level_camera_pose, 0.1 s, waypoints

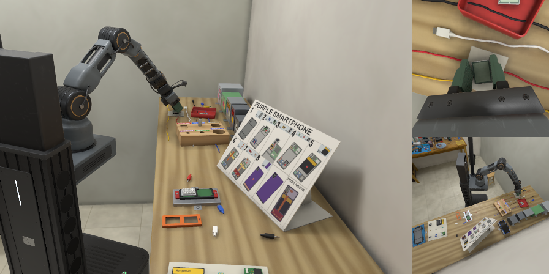R -123 529 1605, 51 82 27, 47 0 -88, 33. Base. Camera 1414, 2 39 92, 100 -5 0
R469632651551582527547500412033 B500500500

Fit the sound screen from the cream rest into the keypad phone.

R469631651551582526546500411027 B500500501
